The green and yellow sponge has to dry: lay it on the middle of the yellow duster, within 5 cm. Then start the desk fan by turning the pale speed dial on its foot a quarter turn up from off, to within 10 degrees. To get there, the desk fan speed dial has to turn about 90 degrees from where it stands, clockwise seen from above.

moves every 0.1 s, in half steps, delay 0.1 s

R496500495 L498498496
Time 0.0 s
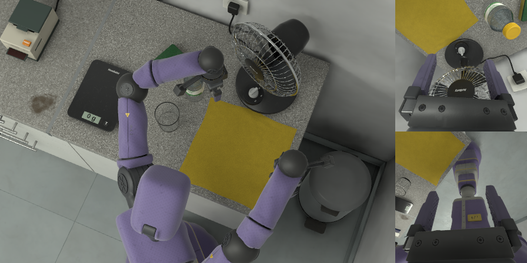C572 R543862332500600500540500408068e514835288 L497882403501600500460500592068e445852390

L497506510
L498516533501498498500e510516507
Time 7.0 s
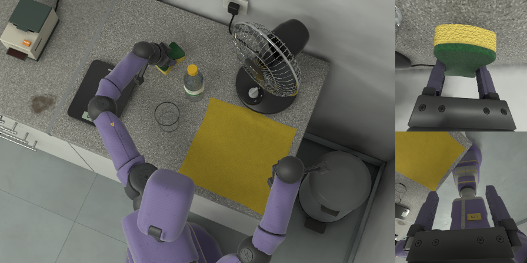C572 R543877332500600500540500408068e523855286 L461938450533589530432500573040e419888387

L469436423500524500496
L478432418500530500500
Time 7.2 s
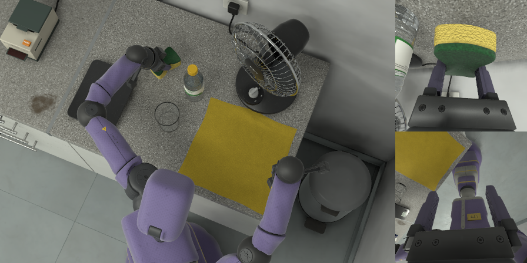C572 R543876332500600500540500408068e523855286 L457932443535589528438500578038e413885382

L492432413498532499496
L505436410498534499500
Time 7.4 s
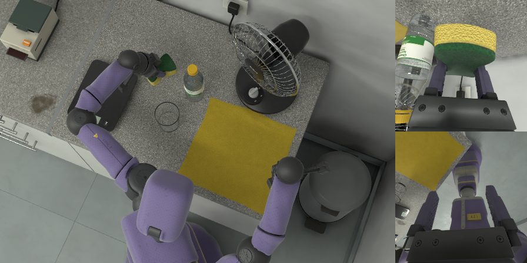C572 R543876332500600500540500408068e523855286 L455924434538589524447500585037e407883377

L521440409500538500496
L538446409500540500500
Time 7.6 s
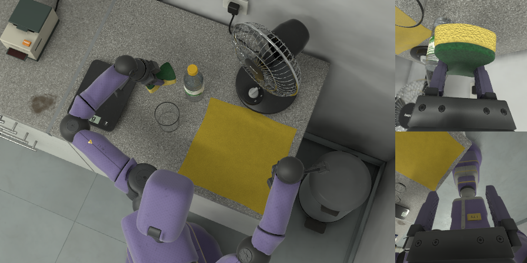C572 R543877332500600500540500408068e523855286 L457918424541589519459499591035e403881372

L553456410497542500496
L565472416497544500500
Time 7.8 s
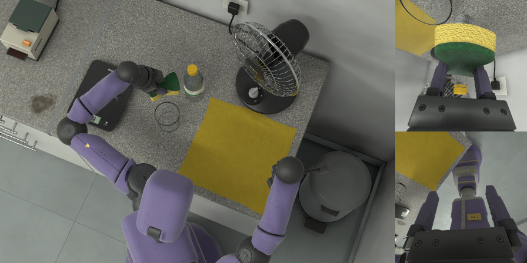C572 R543877332500600500540500408068e523855286 L461912414543589513473499596034e402880369

L574484421498544499500
L581498425498544499500
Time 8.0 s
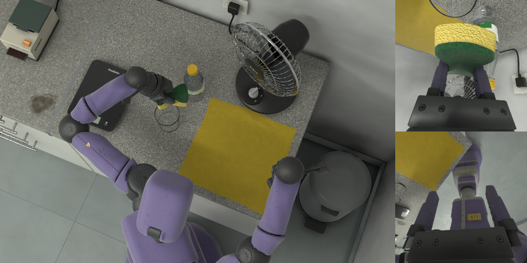C572 R543877332500600500540500408068e523855286 L469910406544590506489499599034e403880371

L586510429498544499496
L587524434498544499500
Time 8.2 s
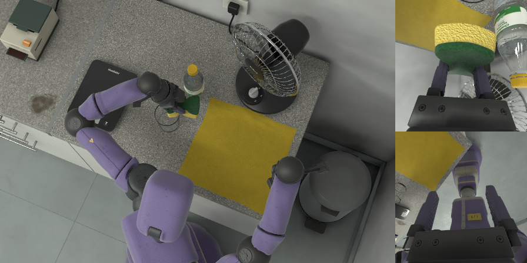C572 R543877332500600500540500408068e523855286 L478910398544590498506499600033e406880375

L585534440498544499500
L583544446498546499500
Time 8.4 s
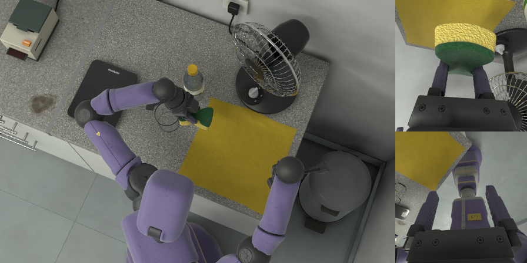C572 R543877332500600500540500408068e523855286 L488914391543590491522500598033e412882381

L581552450498548499496
L576562453500548497500
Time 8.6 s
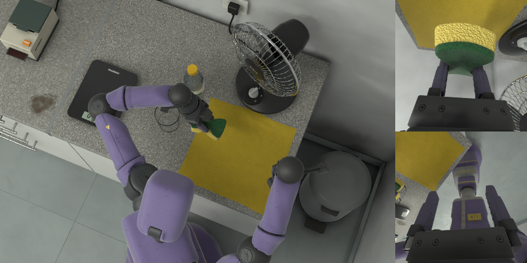C572 R543877332500600500540500408068e523855286 L497919386540590483539500592032e421884387

L570568457501550498500
L562574461500554500500
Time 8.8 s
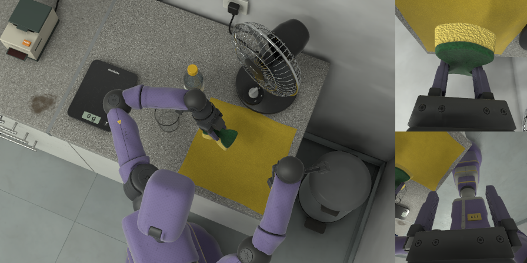C572 R543877332500600500540500408068e523855286 L505926382537590475555500583031e430889392

L556580464500558500496
L544580470501564498500e584544504
